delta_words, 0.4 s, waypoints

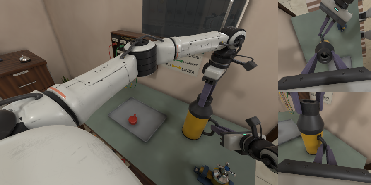R 356 486 369, -5 57 82, 100 1 5, 13. L 288 362 425, 0 100 0, -69 0 -72, 59. Base. Head 48 37. Camera 599, 0 60 80, 100 0 0

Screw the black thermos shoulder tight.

R right 0 tipaway 0 close 13 L left 1 tipnear 1 cw 49 close 10 B500500500
